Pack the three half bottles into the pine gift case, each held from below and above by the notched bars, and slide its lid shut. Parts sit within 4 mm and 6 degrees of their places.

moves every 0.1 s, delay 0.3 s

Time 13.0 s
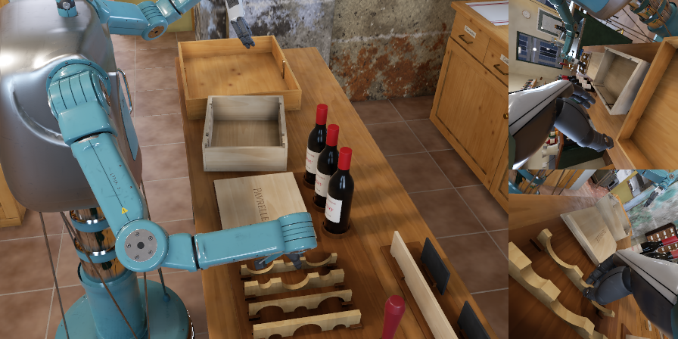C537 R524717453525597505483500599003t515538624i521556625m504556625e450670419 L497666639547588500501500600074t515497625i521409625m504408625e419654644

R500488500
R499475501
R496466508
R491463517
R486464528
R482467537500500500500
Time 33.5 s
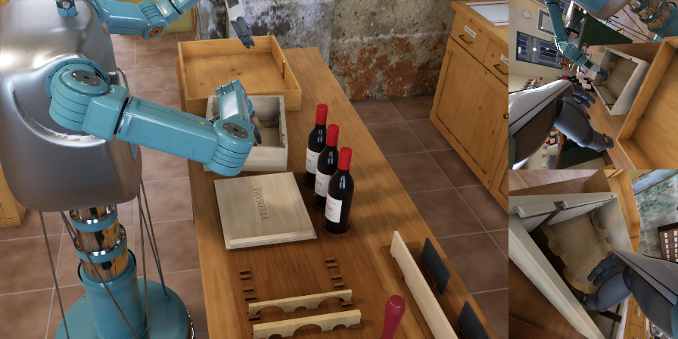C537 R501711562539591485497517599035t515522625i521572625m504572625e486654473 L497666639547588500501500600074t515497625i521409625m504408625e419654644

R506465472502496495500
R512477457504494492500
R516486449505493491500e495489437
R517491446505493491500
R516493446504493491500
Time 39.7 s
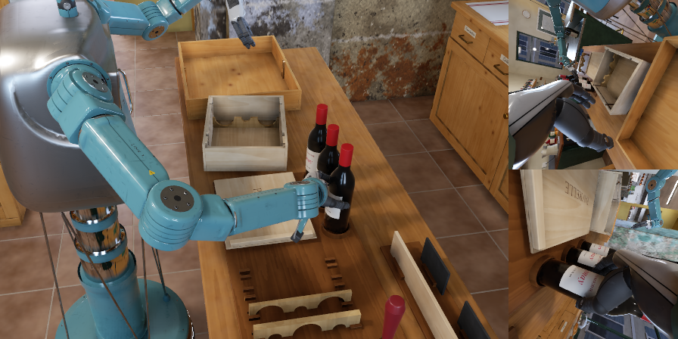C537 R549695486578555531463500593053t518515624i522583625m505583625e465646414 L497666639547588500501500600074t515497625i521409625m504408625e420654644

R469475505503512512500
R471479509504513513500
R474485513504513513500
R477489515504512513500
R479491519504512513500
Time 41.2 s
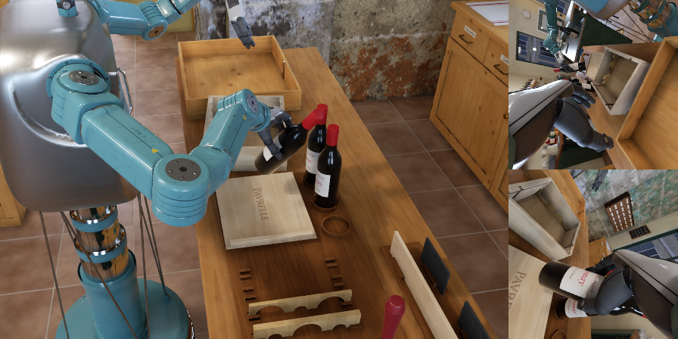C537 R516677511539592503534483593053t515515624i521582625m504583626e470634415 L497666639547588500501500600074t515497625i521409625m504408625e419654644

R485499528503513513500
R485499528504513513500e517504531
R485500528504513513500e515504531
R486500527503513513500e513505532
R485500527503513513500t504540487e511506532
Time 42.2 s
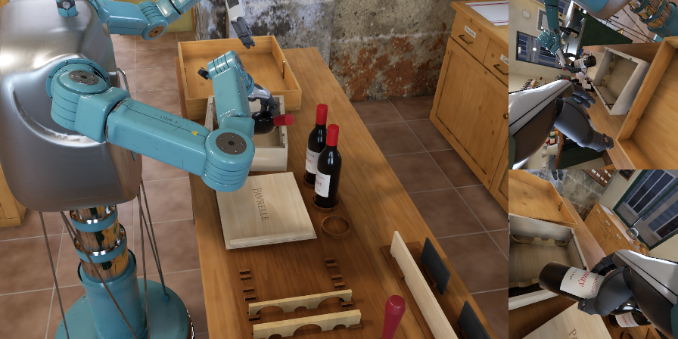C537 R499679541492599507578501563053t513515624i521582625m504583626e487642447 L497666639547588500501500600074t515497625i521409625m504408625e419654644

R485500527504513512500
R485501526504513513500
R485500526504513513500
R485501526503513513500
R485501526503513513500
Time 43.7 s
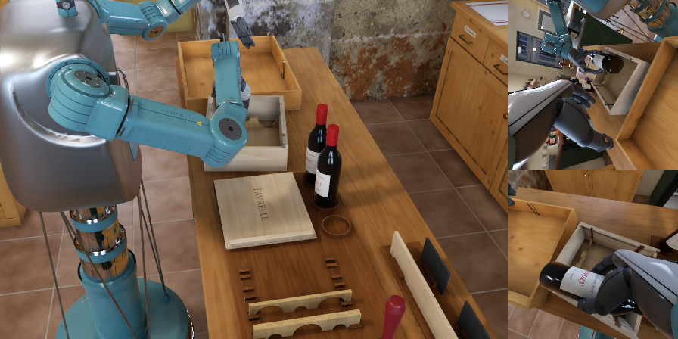C537 R479688583447569549581559505053t514515624i521583625m504583626e482658486 L497666639547588500501500600074t515497625i521409625m504408625e419654644

hold
hold
hold
hold
hold
R499498499
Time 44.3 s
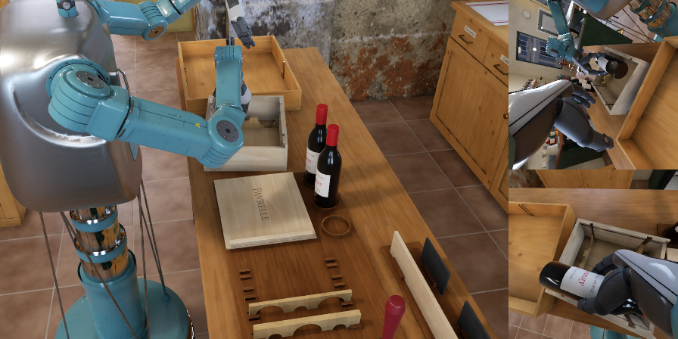C537 R479690586446565554577564500053t514515624i521583625m504583626e480661489 L497666639547588500501500600074t515497625i521409625m504408625e419654644

hold
R500498499
hold
R501502500501501501500
R501513500502502501500
R501524500503503500500
R500529500
R500529500502501500500t506540487m500484496
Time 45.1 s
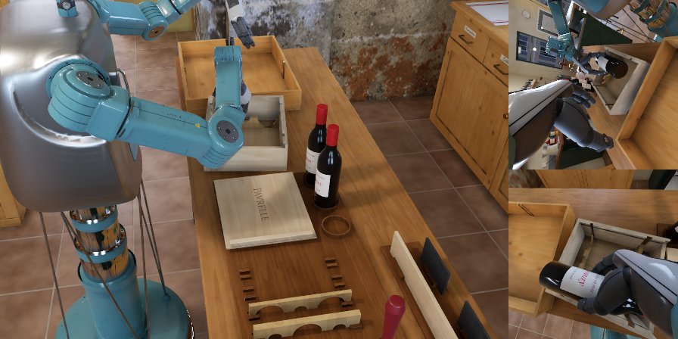C537 R479691586446564555577564500053t514515624i521583625m504583626e480661489 L497666639547588500501500600074t515497625i521409625m504408625e419654644

R499526500501501500500
R498522499
R498517499e496504499
R498514499e498503499
R498512499e497504499
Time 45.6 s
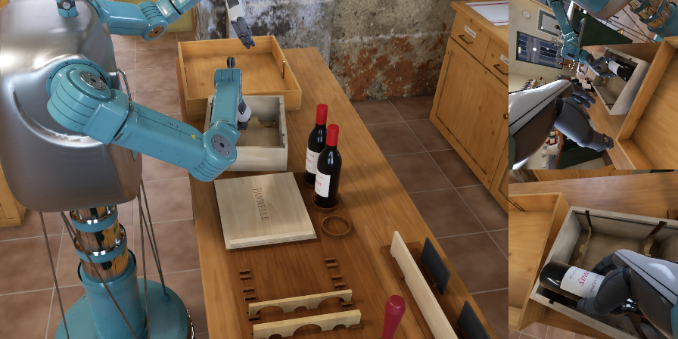C537 R479704587448562558577564500053t515515624i521583625m504583626e476669486 L497666639547588500501500600074t515497625i521409625m504408625e419654644

R498510499e497504500
R499504500
hold
hold
Rt503536490i500475495m501486497
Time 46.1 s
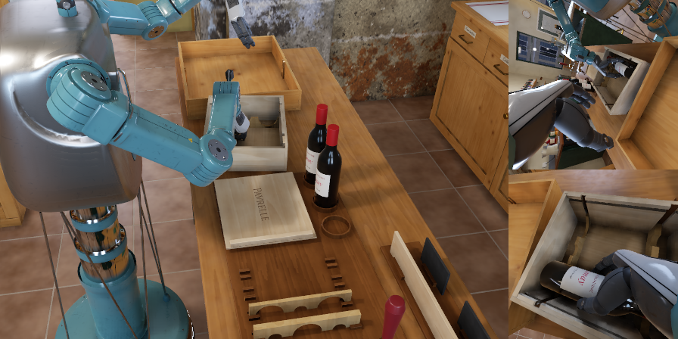C537 R478714587448562559577564500053t516515624i521583625m503583625e473671486 L497666639547588500501500600074t515497625i521409625m504408625e419654644

R500499499t501517497i500489499m500494499
R501499499t500499500i500501500m500500501
Rm500501500
R501499499t500498500i500501500m500501500
Rt500498500i500501500m500501499
Rt500497500i500503500m500503500
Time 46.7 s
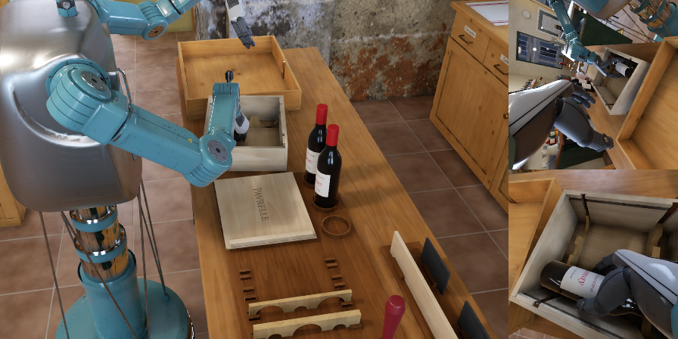C537 R478714587448562559577564500056t515514624i521585625m503585626e473671486 L497666639547588500501500600074t515497625i521409625m504408625e419654644

R500500499t500492500i500506500m501506500
Rt500494500i500504500m501505500
R503497500t500497500i500501500m501501500
R509489500t500501500m500499500
R514481501t500503500i500498500m500499500
R517476501t500513499i500492500m500496499
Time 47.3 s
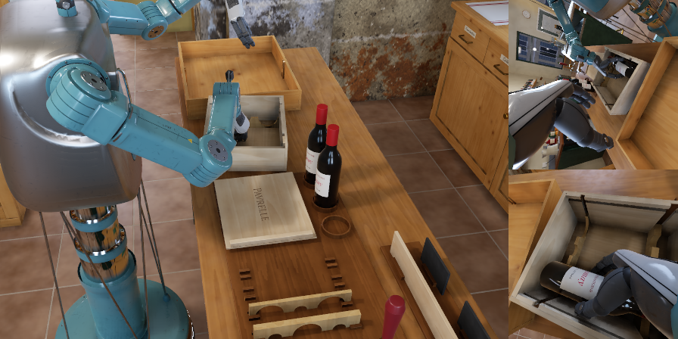C537 R479714587448562559577564500068t515507625i521590625m504589626e473671485 L497666639547588500501500600074t515497625i521409625m504408625e419654644

R515469500t499500500i500497500m500497500
R509460496500498499500t500497500
R506459487499495496500e516481491 L501500494500500499500
R506469473499490493500e516484476 L503502479500500497500
R508483460499487490500t500499500e513489464 L506505463500501495500
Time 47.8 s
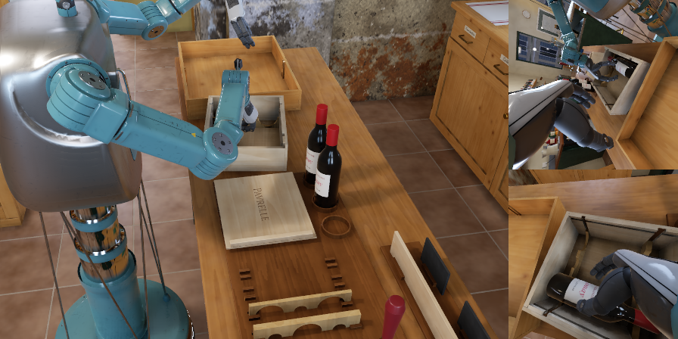C537 R485703587448562559577564500057t515514624i521584625m504587625e477666486 L497666639547588500501500600074t515497625i521409625m504408625e419654644

R508493454499485489500 L509506452500501493500
R508499454498484489500 L509506448500501492500
R508500455498484489500 L509507447499502491500
R507500454498484489500 L509507446499502491500
R507501453498484489500 L510507446499502492500
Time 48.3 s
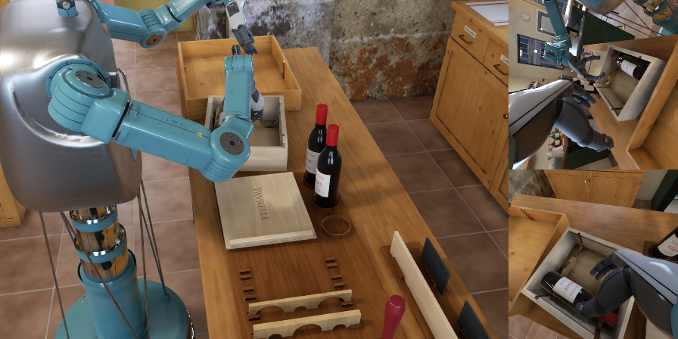C537 R489690570448571548584552513063t515508624i521586625m504586626e484659472 L499667625553585500501500600074t515497625i521409625m504408625e418660640

R508501454498484489500 L509507446499502492500
R508500455498484489500 L509507446499501491500
R508500454498484489500e490486457 L509507446499501491500
R507500454498484489500e488484457 L510506447500502491500
R507500454499484488500 L510507446500502491500
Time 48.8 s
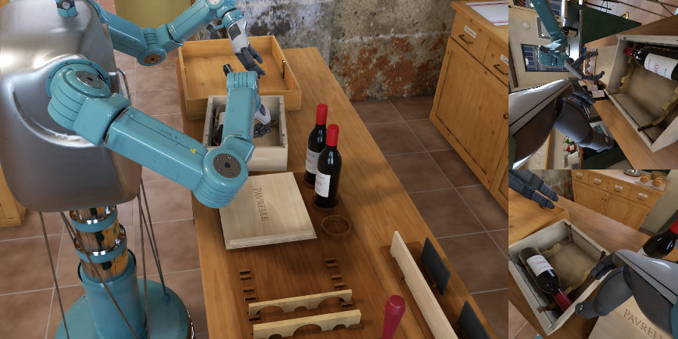C537 R493691545453583531586535537063t515508624i521586625m504586626e483656449 L505671596565576497504500600074t515497625i521409625m504408625e420671631

R507501454499484489500 L509507446499501492500e507516469
R507501453498485489500 L509507446499501492500e506514467
R507501453498485489500 L509507446499502491500e506509472
R507500454498484488500 L510508447500502491500e508501484
R506501454498484488500 L513512450500501492500e512495492
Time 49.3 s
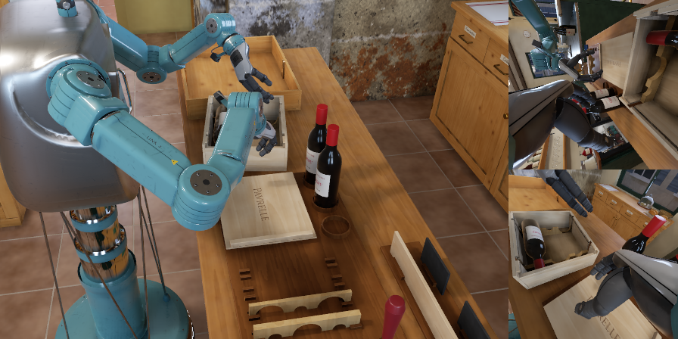C537 R497691520465592516577518561063t515508624i521586625m504586626e475648427 L510674567576564495506500600074t515497625i521409625m504408625e423679616

R506501454498484489500 L517518457499501493500e515491497
R507501453498484489500 L522527469499501495500e514490497
R507501453498485489500 L524530482500501497500e511493493
R507501453498485488500 L521527492
R506501453498484488500 L515521498
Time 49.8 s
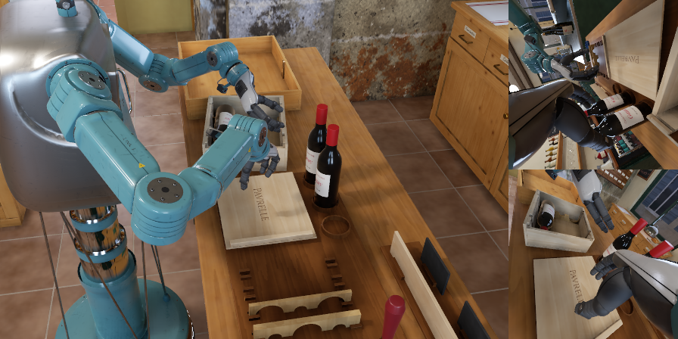C537 R501692495483598506559506580063t515508624i521586625m504586626e461638409 L517679540585552493508500600074t515497625i521409625m504408625e429680607

R506501453499484488500 L508511501
R507502452498484489500
R507502452498484488500
R506501453498484488500
R506501452498484488500
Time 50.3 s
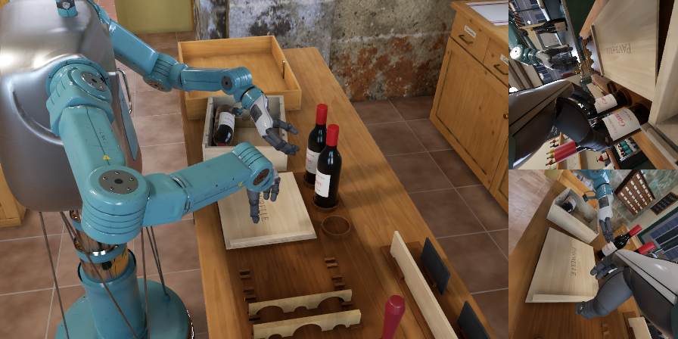C537 R505692469504600501535497594063t515508624i521586625m504586626e446626399 L526691534586550492509500600074t515497625i521409625m504408625e433678604

R507502452498484488500
R507503452498484488500
R508507455498484489500
R513516459498485489500
R515525468498488491500
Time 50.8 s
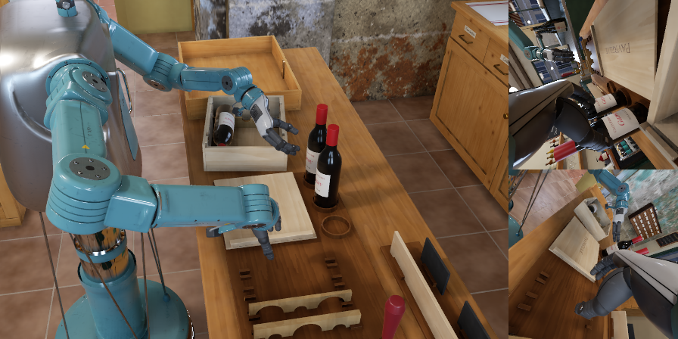C537 R510693443525597502506496600063t515508624i521586625m504586626e438619396 L526691535586550492509500600074t515497625i521409625m504408625e433677604

R514528482498493495500
R511523494
R506512499
R501503500 L500500500
hold
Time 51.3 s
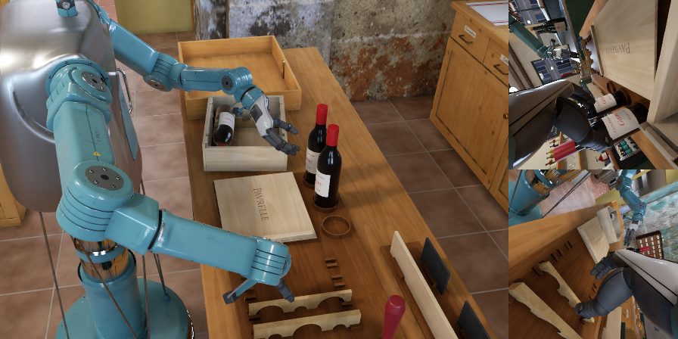C537 R516702425540591508483499599063t515508624i521586625m504586626e442624397 L526691535586550492509500600074t515497625i521409625m504408625e433678604

hold
L509505499
L518510498
L521512498
L519511498
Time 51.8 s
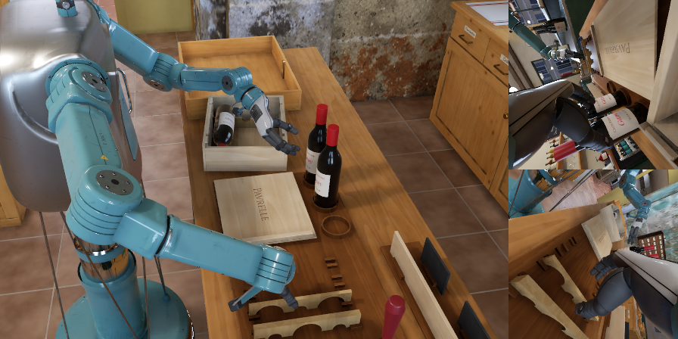C537 R518705425540591507483500599063t515508624i521586625m504586626e444626398 L526691535586550492509500600074t515497625i521409625m504408625e433677604

L517510499
L517509499
L516510499
L515509499
L509505499
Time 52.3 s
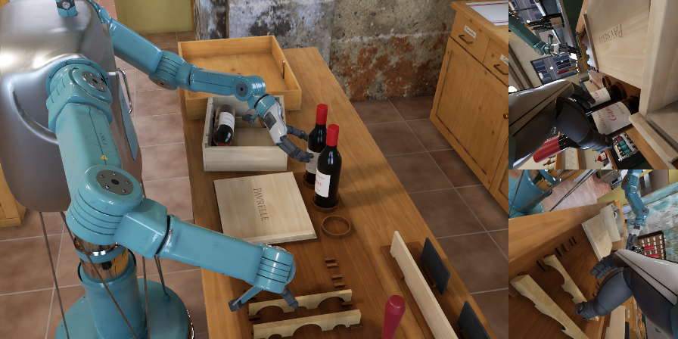C537 R518705425540591507483500599063t515508624i521586625m504586626e444626398 L536697534586550492509500600074t515497625i521409625m504408625e438673599

hold
hold
Lt500498500i500504500m500503500
Lt500496500i500506500m500505500
Li500506500m500505500
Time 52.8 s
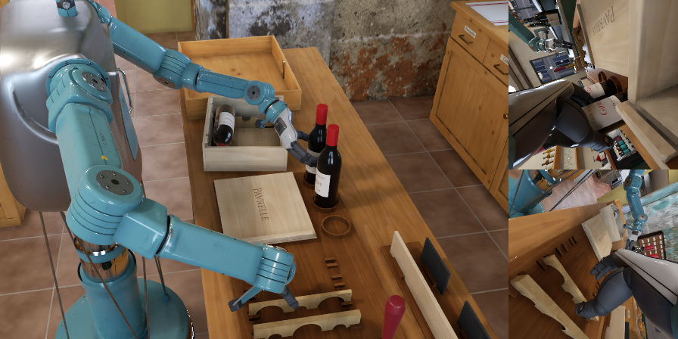C537 R518705425540591507483500599063t515508624i521586625m504586626e444626398 L542700533586550492509500600074t515497625i521409625m504408625e442670595

Lt500496500i500506500m500505500
Lt499497500i500506500m500505500
Lt499497500i500505500m500505500
Lt500497500i500505500m500505500
Lt500497500i500500501m500505500
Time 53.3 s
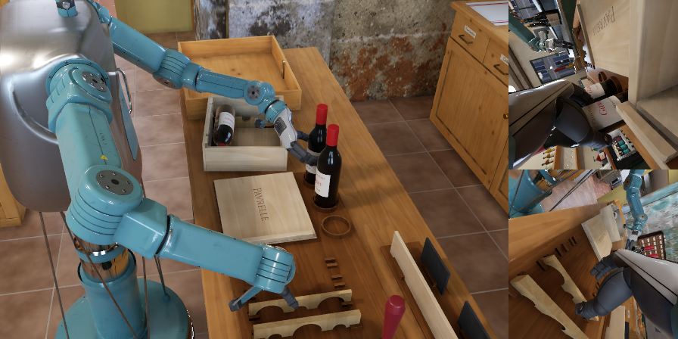C537 R518705425540591507483500599063t515508624i521586625m504586626e444626398 L542700533586550492509500600063t516493625i521416625m504415625e442671595

Lt500501500i500499500m500505500
Lt501487499i500509499m500504499
Lt502471495i499520497m500509498
Lt503459489i499527494m500513496
Lt503461490m500514496
L500500500t503459489i499529493m500517496
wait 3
L500488500
L500476500
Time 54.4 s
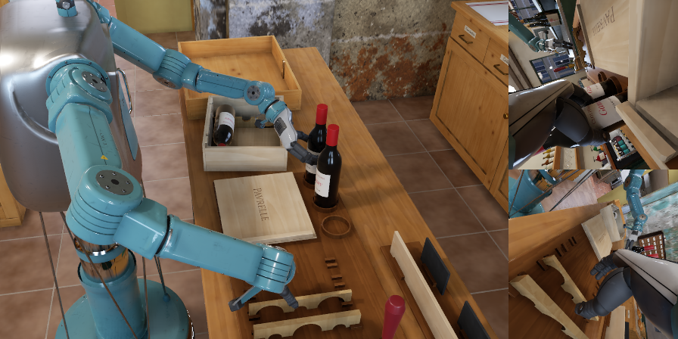C537 R518705425540591507483500599063t515508624i521586625m504586626e444626398 L542700533586550492509500600053t515488625i520420625m503420625e442670595

L500464498501501500500
L496458497504502501500
L493456495509504503500
L490459496513505505500t499458488i500528493m501514496
L487466500516506507500
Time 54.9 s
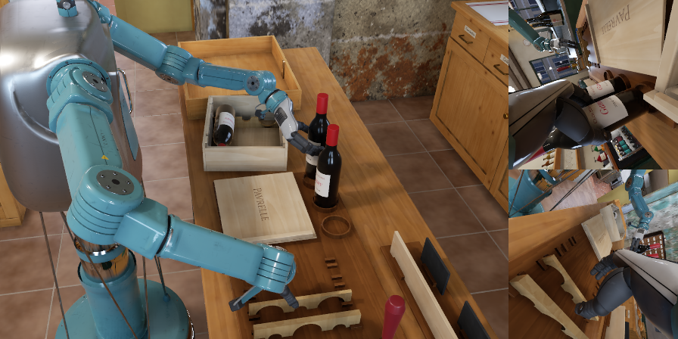C537 R518705425540591507483500599063t515508624i521586625m504586626e444626398 L541690533585551492510498599053t518489625i520421625m503421625e443668597

L484474506517507507500
L483482512517507507500
L482488517517507507500
L481493522517507508500
L480497525517507508500
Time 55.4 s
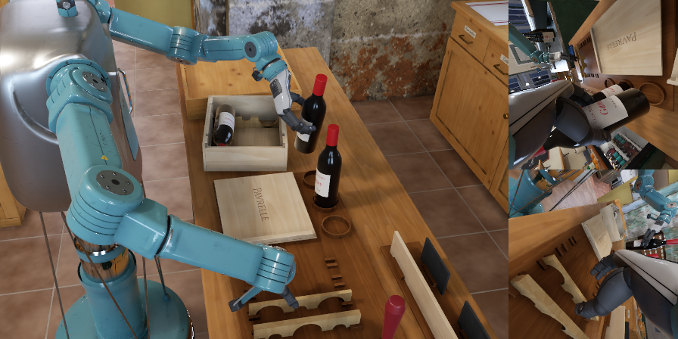C537 R518705425540591507483500599063t515508624i521586625m504586626e444626398 L536674533580560497520477595053t517488625i521420625m504421625e451655599

L480500527517507507500
L479501527517507507500
L479502528517507508500
L479502528517507508500
L479502528517507508500
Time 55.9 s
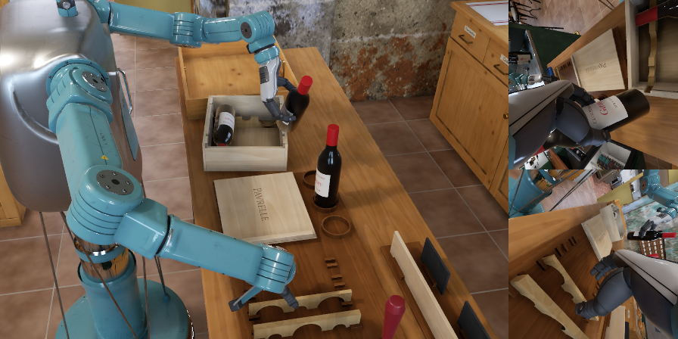C537 R518705425540591507483500599063t515508624i521586625m504586626e444626398 L524672546571569509538451578053t516488625i521420625m504421625e453646605

L479502528517507508500
L480503528517507508500
L481503527517507507500e499484511
L484506526517507507500e500480510
L488510526518507508500e501482505
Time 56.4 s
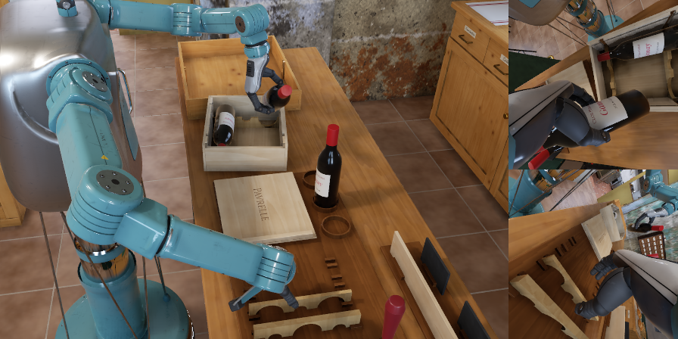C537 R518705425540591507483500599063t515508624i521586625m504586626e444626398 L513674562564573523554436554053t515488625i521420625m504420625e453640611

L493514525518506508500e502488499
L498517523517506507500t503460488m501517495e503495495
L501520522517507507500e504501491
L503522521516507507500e504504489
L503519518514505506500
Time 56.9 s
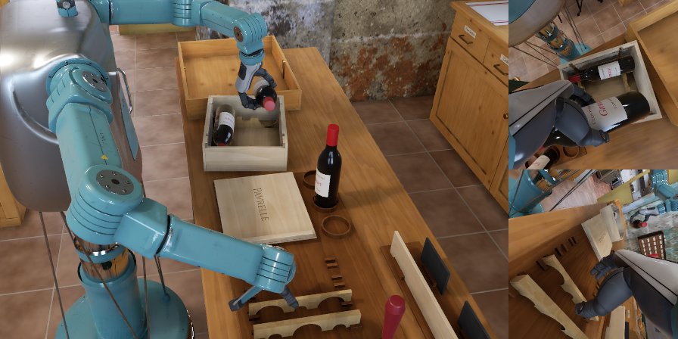C537 R518705425540591507483500599063t515508624i521586625m504586626e444626398 L507680576558571538568431525053t513488625i521420625m504420625e453633614

L502514514511504505500
L501507508506503502500
L500501502502501500500
Lt506460489m500517496
hold
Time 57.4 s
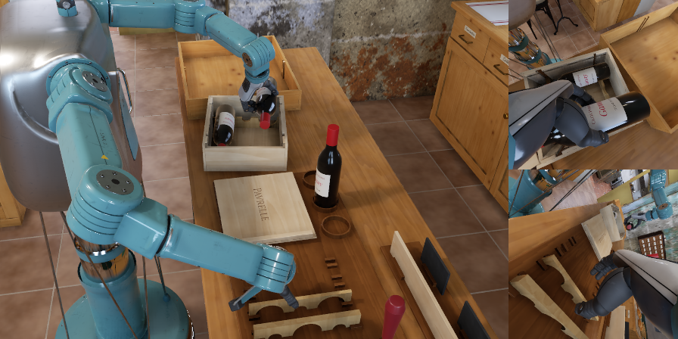C537 R518705425540591507483500599063t515508624i521586625m504586626e444626398 L509690586555567550577436501053t512488624i521420625m505420625e454635609

hold
hold
L499511499501497500500t507459489
L498524499502494500500
L498531499501495500500
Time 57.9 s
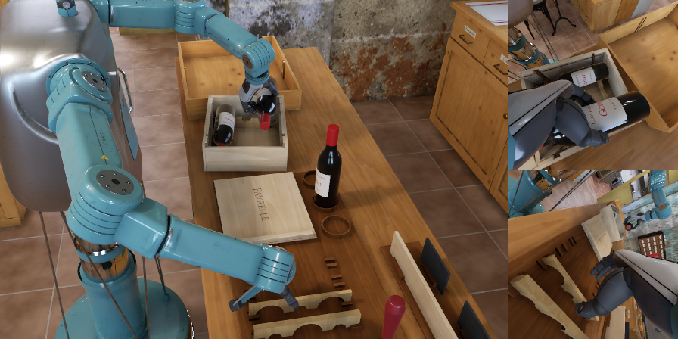C537 R518705425540591507483500599063t515508624i521586625m504586626e444626398 L509690587556566550576436500053t512488624i521420625m504420625e454635609

L500529499
L500527500500499500500
L500524499
L501519499
L502515500
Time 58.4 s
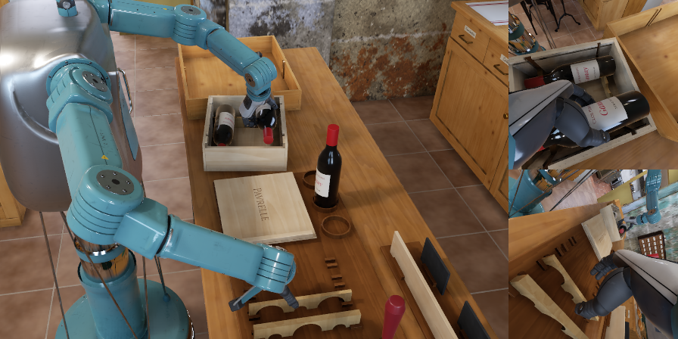C537 R518705425540591507483500599063t515508624i521586625m504586626e444626398 L509704587552566554576436504053t514488624i521420625m504420625e454641605

L502512499
L501512499
L500507500
hold
Lt508459488m500517495
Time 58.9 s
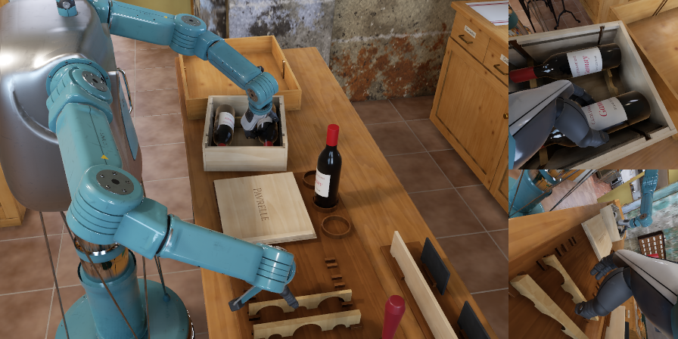C537 R518705425540591507483500599063t515508624i521586625m504586626e444626398 L510714587552566554577436504053t513488624i521420625m504420626e454647601

hold
L500500499t507465492i499524495m500515496
Lt502485499i499510499m500506499
L499499499t499500500i500499500m500499500
L499498499t499501500i500499500m500499500
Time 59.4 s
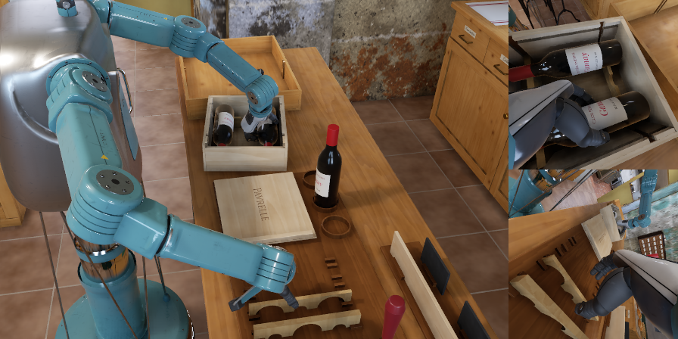C537 R518705425540591507483500599063t515508624i521586625m504586626e444626398 L510715587552566554577436504053t514488624i521420625m504420625e453648600

L499498499t500501500i500499500m500498500
Lt501502500i500499500m500499500
Lt501504500i500496500m500497500
Lt501505500i500493500m500494500
Lt501502500i500495500
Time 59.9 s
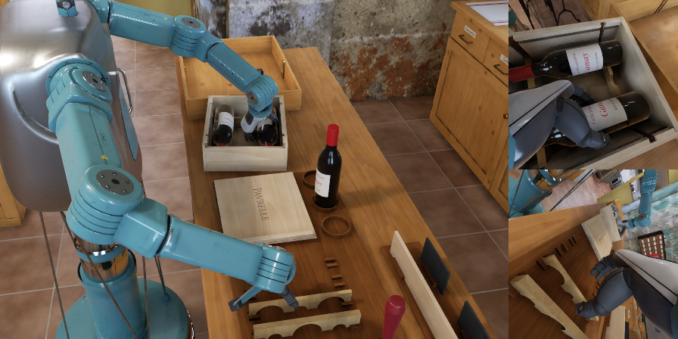C537 R518705425540591507483500599063t515508624i521586625m504586626e444626398 L510715586552566554576436504058t513491624i521418626m504417626e453648600

L499500500t501500500i500499500m500497500
L494494500t501499500i499500500m500500499
L488486500t501493500i500503500m500503500
L484478501t501488500i500507500m500505500
L484474501t501500500i501500500m500500501e499486519
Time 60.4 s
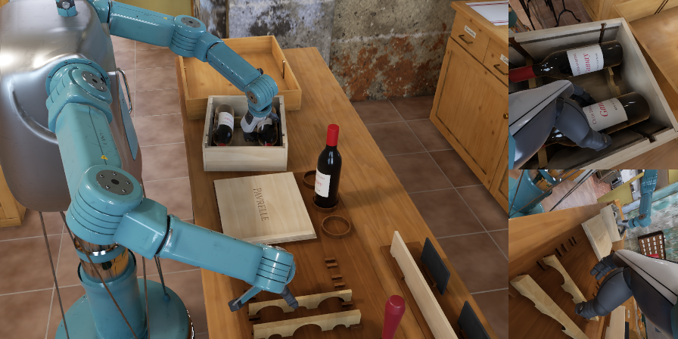C537 R518705425540591507483500599063t515508624i521586625m504586626e444626398 L509715586552566554576436504066t514494624i521412626m504413626e453648601

L489466499499499500500i500499500m500499500
L495459496498499499500m500498500
L500463488493498496500
L503474480488496493500m500499500
L505486475485494492500
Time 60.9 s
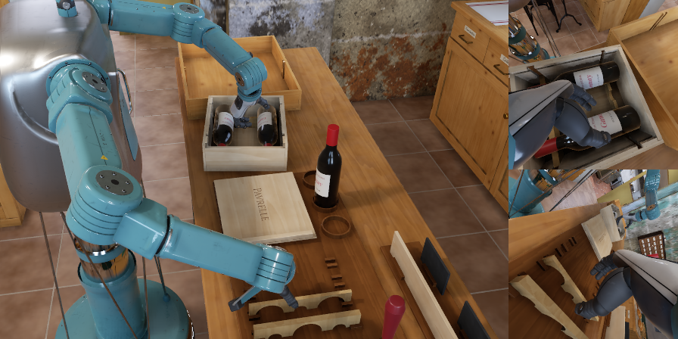C537 R518705425540591507483500599063t515508624i521586625m504586626e444626398 L502700586553566554576435505061t515490624i521414626m504415626e453642610

L506494473484494492500
L506499473484495491500
L506499473484495490500
L505500473484495491500
L505500474484495491500
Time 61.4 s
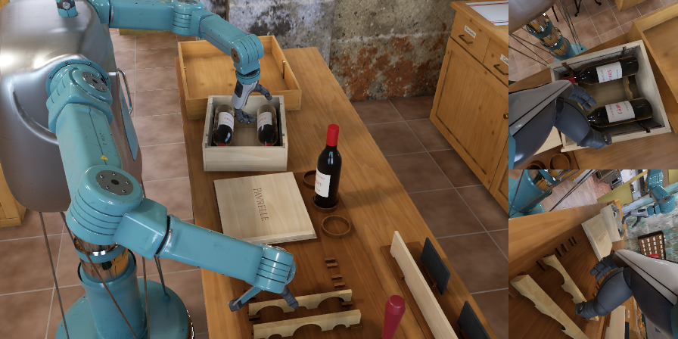C537 R518705425540591507483500599063t515508624i521586625m504586626e444626398 L504690574557570542566430527063t515492624i521414626m504414625e452638612

L505500474484495491500
L505500473484495491500
L505500473485495490500
L505499473484495490500
L505500473484495491500
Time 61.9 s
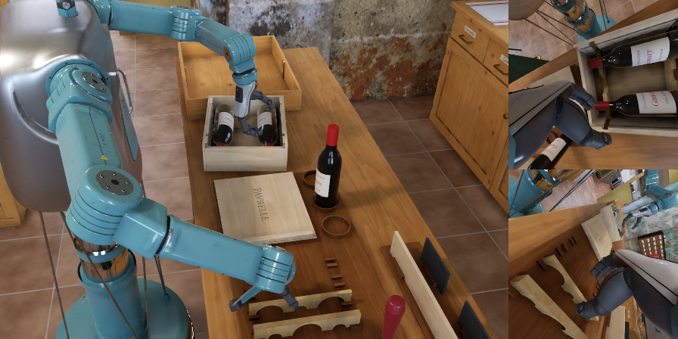C537 R518705425540591507483500599063t515508624i521586625m504586626e444626398 L507690559566570527550432554063t515492624i521414626m504414625e451644614

L505500473484495491500
L505500473484496490500
L505500473484496490500
L505500473484495491500
L505501473484495491500
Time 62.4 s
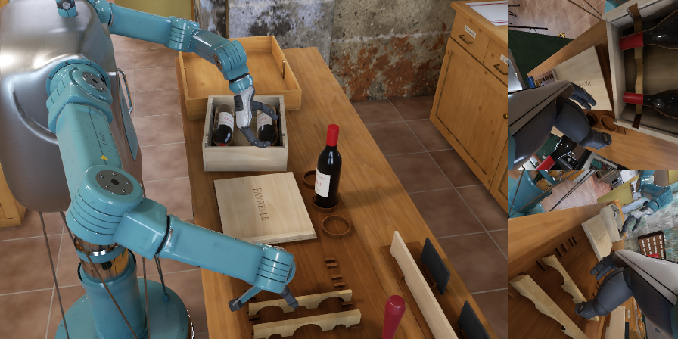C537 R518705425540591507483500599063t515508624i521586625m504586626e444626398 L510690544575564515533444576063t515492624i521414626m504414625e448652613

L505501473484495490500
L504501473485495490500
L504501473485495490500
L505501473484495491500
L507503472484495491500
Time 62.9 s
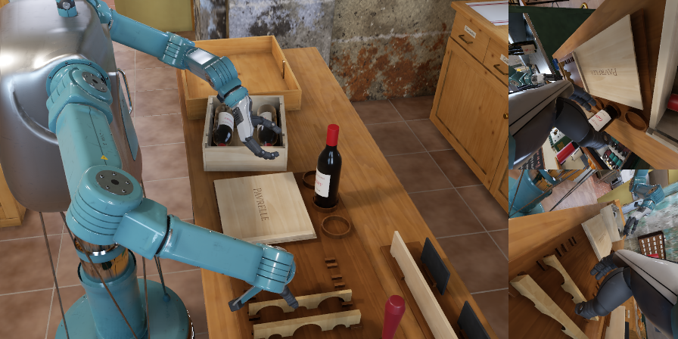C537 R518705425540591507483500599063t515508624i521586625m504586626e444626398 L513690530583555506518463591063t515492624i521414626m504414625e444663609

L510506472484495490500
L518514476486496491500
L525523480489496493500e493512470
L526526488493498495500e502501478
L521523495e508494487
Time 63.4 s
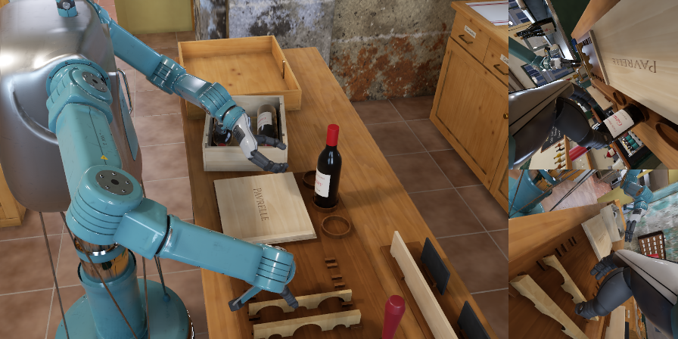C537 R518705425540591507483500599063t515508624i521586625m504586626e444626398 L518691514592540500504492600063t515492624i521414626m504414625e436676597

L513514500e507493494
L505506501e504496498
hold
hold
L510503500t500502500i500498500m500498500
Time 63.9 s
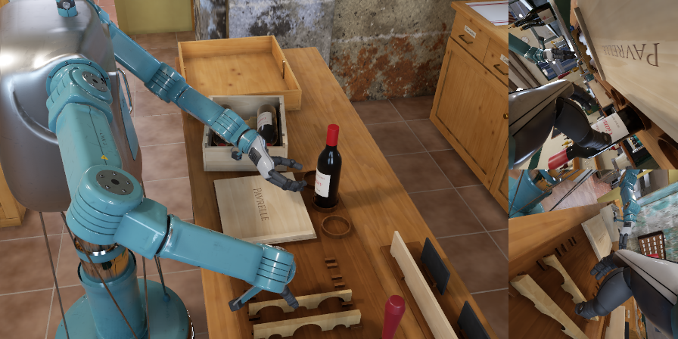C537 R518705425540591507483500599063t515508624i521586625m504586626e444626398 L528701509594534499501500600063t515492624i521414626m504414625e437677587

L519507500t500506500i500495500m500494500e514486492
L522508500m500495500e516483490
L521508501e514484488
L519507501e512485485
L518507500e510486482
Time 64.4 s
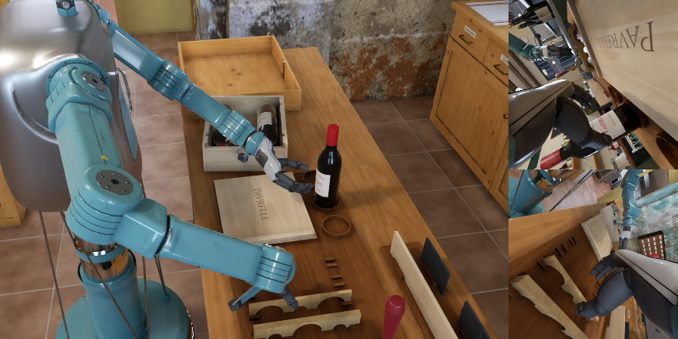C537 R518705425540591507483500599063t515508624i521586625m504586626e444626398 L534703510594534499501500600070t515495624i521411626m504411626e440674586

L518506499e509486479
L516506500
L510503500
hold
hold
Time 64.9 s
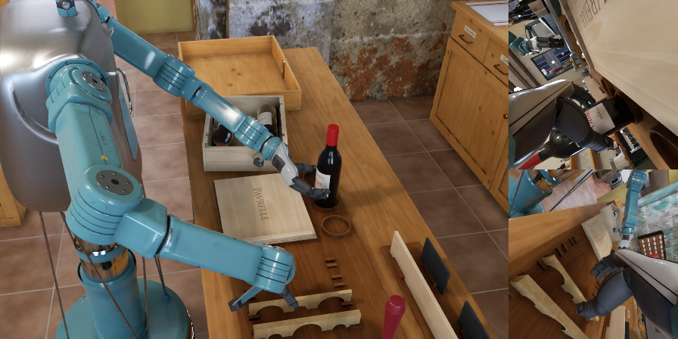C537 R518705425540591507483500599063t515508624i521586625m504586626e444626398 L544707509594534499501500600074t515498624i521409626m504409625e446666577

hold
Lt500497500i500502500m500503500
Lt500495500i500504500m500505500
Lt500495500
Lt500495500i500504500m500505500
Lt500496500i500504500m500505500
